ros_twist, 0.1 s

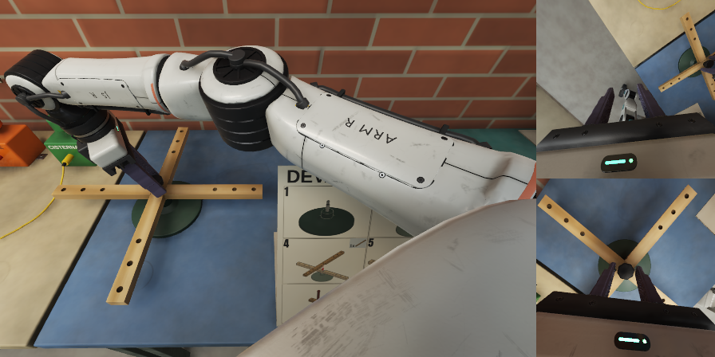R 570 -6 100, 1 -24 -97, -100 -1 0, 47. L 380 330 344, 0 0 -100, 53 -85 0, 54. Base. Head -31 48. Camera 137 -40 507, 57 -34 -74, -52 -86 0

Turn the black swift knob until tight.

right_twist: {linear: {x: -0.002, y: -0.001, z: -0.002}, angular: {x: 0.62, y: 0.02, z: 0.00}}
right_gripper: {position: 0.047}
left_twist: {linear: {x: 0.000, y: 0.000, z: 0.000}, angular: {x: 0.00, y: 0.00, z: 0.00}}
left_gripper: {position: 0.054}
cmd_vel: {linear: {x: 0.000, y: 0.000}, angular: {z: 0.00}}
head: {pan: 0.00, tilt: 0.00}
